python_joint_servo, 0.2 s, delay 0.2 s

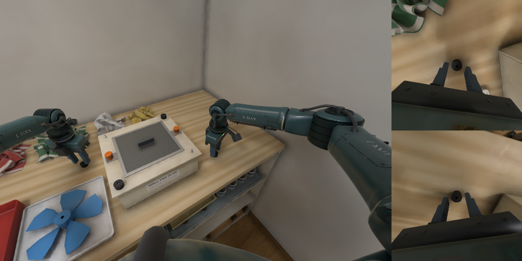R joints 76 34 -91 76 -99 78 -2, 538 -202 29, 0 0 -100, -70 71 0, 39. L joints 81 33 -101 44 -85 74 -3, 604 344 33, 0 1 -100, -26 -97 -1, 39. Torso joints 415. Base. Camera 112 -19 532, 74 -17 -65, -22 -98 0
right.servo_j([1.319, 0.595, -1.593, 1.320, -1.734, 1.363, -0.036])
right.gripper.move(0.039)
left.servo_j([1.414, 0.571, -1.758, 0.774, -1.477, 1.288, -0.058])
left.gripper.move(0.039)
torso.move(0.415)
base.move(0.000, 0.000, 0.000)

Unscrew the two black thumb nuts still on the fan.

right.servo_j([1.439, 0.637, -1.498, 1.409, -1.674, 1.545, -0.011])
left.servo_j([1.574, 0.633, -1.751, 0.891, -1.464, 1.435, -0.010])
torso.move(0.416)
